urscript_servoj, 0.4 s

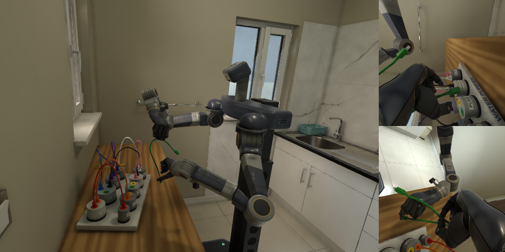R joints 10 85 -47 73 100 -100 -62, 460 41 1170, 21 15 -97, -57 82 0, 0, tips 18 39 106, 19 52 107, 6 45 63, -10 43 56, -22 42 51. L joints 68 52 -89 111 97 -51 -101, 446 57 996, 64 -43 -64, 41 89 -19, 25, tips 15 -19 124, 15 -74 125, 6 -43 74, -10 -40 66, -21 -39 59. Torso joints 600. Base. Camera 589 989 1504, -27 -93 -26, -96 26 6
servoj([0.1687, 1.4890, -0.8289, 1.2807, 1.7425, -1.7372, -1.0838]) # right
rq_move(255) # right
set_thumb([0.018, 0.039, 0.106]) # right
set_index([0.019, 0.052, 0.107]) # right
set_middle([0.006, 0.045, 0.063]) # right
set_ring([-0.010, 0.043, 0.056]) # right
set_little([-0.022, 0.042, 0.051]) # right
servoj([1.1844, 0.9072, -1.5456, 1.9403, 1.6969, -0.8818, -1.7555]) # left
rq_move(190) # left
set_thumb([0.015, -0.019, 0.124]) # left
set_index([0.015, -0.074, 0.125]) # left
set_middle([0.006, -0.043, 0.074]) # left
set_ring([-0.010, -0.040, 0.066]) # left
set_little([-0.021, -0.039, 0.059]) # left
set_torso([0.600])
set_base([0.000, 0.000, 0.0000])

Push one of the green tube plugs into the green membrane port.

set_thumb([0.022, 0.064, 0.086]) # right
set_index([0.025, 0.029, 0.087]) # right
set_middle([0.006, 0.044, 0.063]) # right
set_little([-0.021, 0.042, 0.051]) # right
servoj([1.1702, 0.9044, -1.5429, 1.9309, 1.6901, -0.8745, -1.7542]) # left
set_ring([-0.010, -0.040, 0.067]) # left
set_little([-0.021, -0.040, 0.059]) # left
set_base([0.000, 0.000, -0.0001])
